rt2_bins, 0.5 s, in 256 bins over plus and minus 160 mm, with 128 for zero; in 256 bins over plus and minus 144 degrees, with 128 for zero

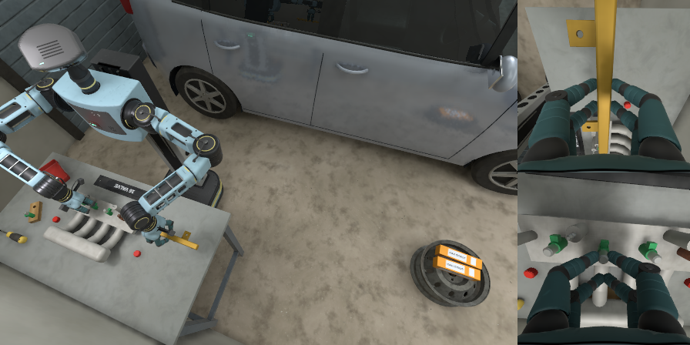R 421 -36 927, 0 0 -100, -7 100 0, 8, tips 18 -13 131, 19 12 131, -19 6 130, -19 -6 130. L 420 400 1016, 0 0 -100, 100 -1 0, 13, tips 19 15 131, 19 -14 131, -19 -14 130, -19 15 131. Base. Camera 511 877 1950, -42 -21 -88, -34 94 -6

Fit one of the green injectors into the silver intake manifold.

0 129 128 120 128 128 128 255 128 127 128 128 129 128 128 129 129 128 127 129 128 128 128 128 128 128 255 128 128 128 128 128 128 128 128 128 128 128 128 128 128 128
